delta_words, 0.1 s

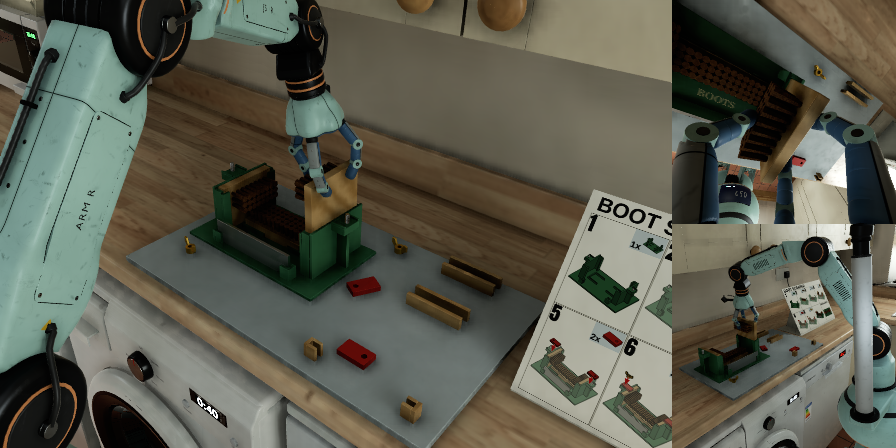R -3 474 894, 22 97 0, 75 -18 -64, 60, tips 0 -42 148, 30 20 147, -30 19 147. Base. Camera 658, 1 53 85, 100 -2 0

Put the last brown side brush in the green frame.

R right 2 down 6 away 3 tipnear 1 tipleft 1 close 14t500524493i493484496m506486497
